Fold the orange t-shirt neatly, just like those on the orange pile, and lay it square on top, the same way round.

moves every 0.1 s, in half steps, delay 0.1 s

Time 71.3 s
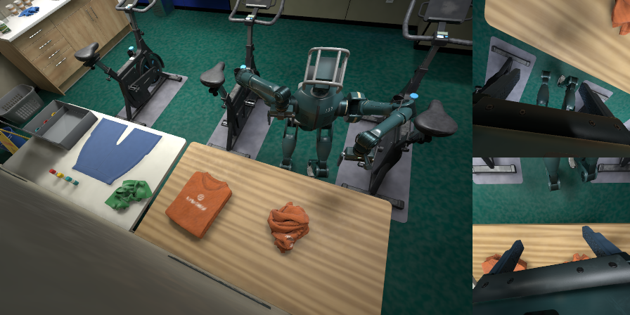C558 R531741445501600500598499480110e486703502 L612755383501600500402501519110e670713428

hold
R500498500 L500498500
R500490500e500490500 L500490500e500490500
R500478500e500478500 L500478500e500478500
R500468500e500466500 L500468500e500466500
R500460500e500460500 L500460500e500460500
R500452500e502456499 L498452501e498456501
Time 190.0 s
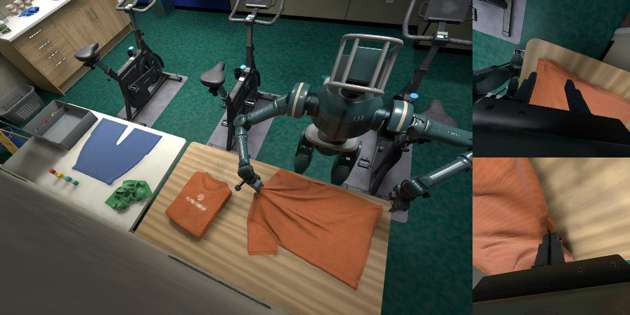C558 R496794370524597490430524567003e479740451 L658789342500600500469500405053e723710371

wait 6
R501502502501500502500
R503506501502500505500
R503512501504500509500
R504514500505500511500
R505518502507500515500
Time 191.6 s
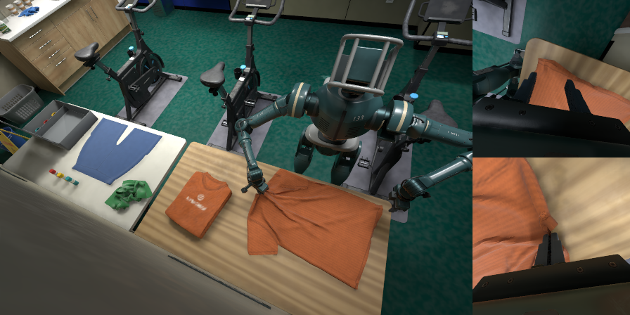C558 R499801370505600498427505568003e481743446 L658789342500600500469500405053e723710371

R514522498510500517500
R516522497509500516500
R518520496511500515500
R521522497512500517500
R522522495512500517500
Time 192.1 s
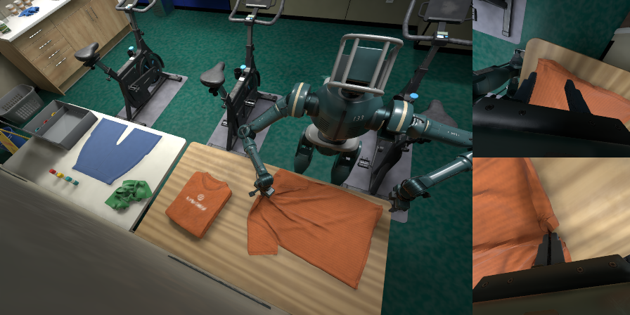C558 R503806370490599507428487568003e485747438 L658789342500600500469500405053e723710371

R521520493511500515500
R521520493508500514500
R523520492508500512500
R521518493507500510500
R516516493505500506500
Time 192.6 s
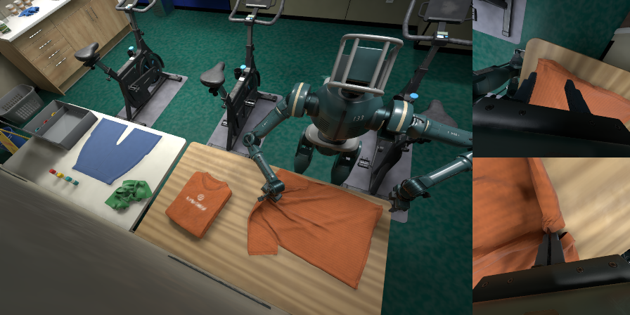C558 R509812368476596516430472566003e491752428 L658789342500600500469500405053e723710371

R513512494504500505500
R509508496503500503500
hold
hold
hold
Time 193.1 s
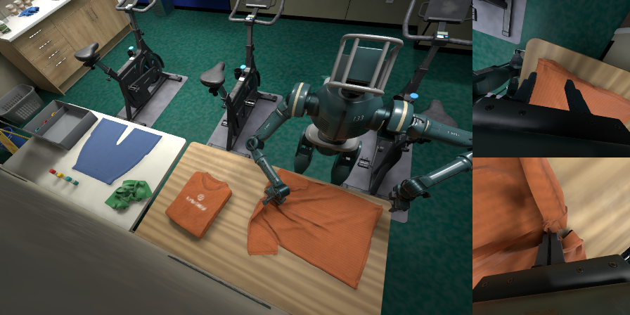C558 R512815367472594520432466565003e495754424 L658789342500600500469500405053e723710371

hold
hold
R496500502
R491500504499498498500
R485500507498496496500
R480500509496496495500
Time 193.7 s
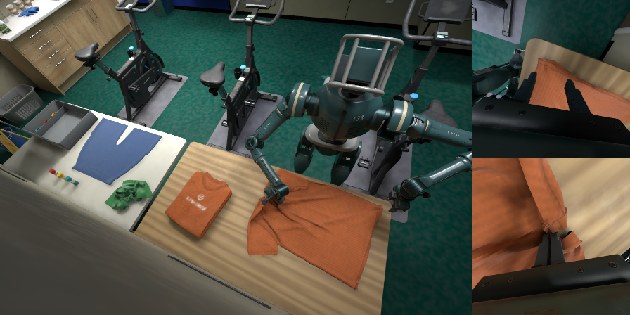C558 R510815367473594519431467564003e494753425 L658789342500600500469500405053e723710371

R476500511497494493500
R473500512497494493500
R471500513497494493500
R471500513498492495500
R470502511498492495500
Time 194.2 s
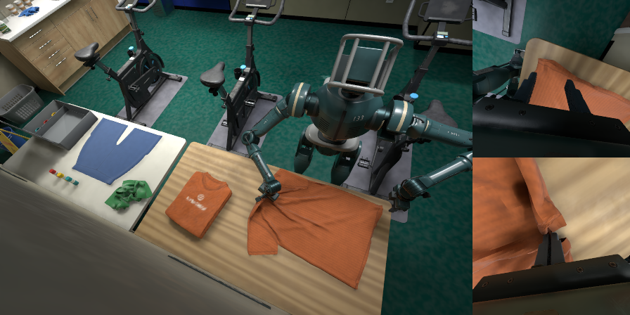C558 R503815370478597514425474561003e489751432 L658789342500600500469500405053e723710371

R473502512499492494500
R474502512499492494500
R478502510498492496500
R482504508499494498500
R489504505499496498500
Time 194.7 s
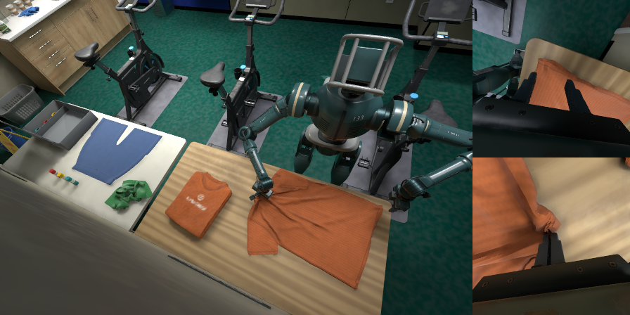C558 R497815373482598512421478557003e485748438 L658789342500600500469500405053e723710371

R493502503
hold
hold
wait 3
R500500500500500500527
hold
